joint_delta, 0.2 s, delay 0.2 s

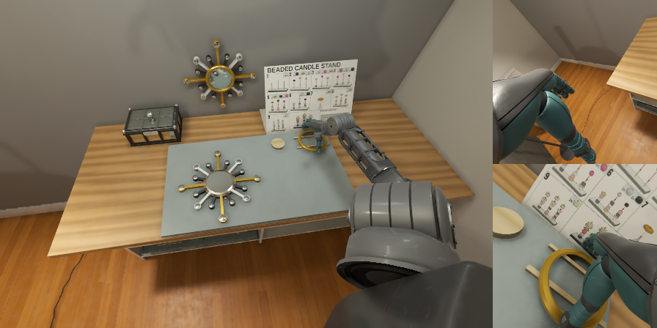R joints -37 31 58 83 46 -49 1, 168 -801 28, 0 -1 -100, 61 -79 1, 96, tips 15 -33 109, 22 127 110, 4 128 111, -13 128 107. L joints 77 37 -58 112 53 -100 60, 548 119 392, 0 0 -100, -100 0 0, 96, tips 15 12 123, 21 -106 124, 4 -106 125, -13 -107 122. Torso joints 490. Base. Head -68 54. Camera 188 -68 765, 22 -55 -81, -93 -38 0

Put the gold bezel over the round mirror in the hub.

R502499498496499504498500t500503503i499493505m500494504r500494504 B500500500
